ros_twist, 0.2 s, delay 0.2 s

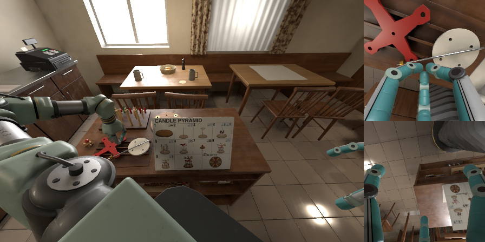R 403 -205 391, 0 0 -100, 0 100 0, 142, tips 0 -82 147, 71 41 147, -71 41 147. L 227 591 127, -3 2 -100, 100 -7 -3, 6, tips 0 12 146, 9 -6 146, -9 -5 146. Base. Head 37 42. Camera 91 51 668, 59 44 -68, 60 -80 0

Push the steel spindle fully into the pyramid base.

right_twist: {linear: {x: 0.000, y: 0.000, z: 0.000}, angular: {x: 0.00, y: 0.00, z: 0.00}}
right_gripper: {position: 0.142}
right_thumb: {thumb_x: 0.000, thumb_y: 0.000, thumb_z: 0.000}
right_index: {index_x: 0.000, index_y: 0.000, index_z: 0.000}
right_middle: {middle_x: 0.000, middle_y: 0.000, middle_z: 0.000}
left_twist: {linear: {x: -0.022, y: -0.016, z: -0.064}, angular: {x: -0.03, y: -0.05, z: 0.40}}
left_gripper: {position: 0.024}
left_thumb: {thumb_x: 0.000, thumb_y: -0.005, thumb_z: -0.001}
left_index: {index_x: 0.000, index_y: 0.000, index_z: 0.000}
left_middle: {middle_x: 0.000, middle_y: 0.000, middle_z: 0.000}
cmd_vel: {linear: {x: 0.000, y: 0.000}, angular: {z: 0.00}}
head: {pan: 0.00, tilt: 0.00}
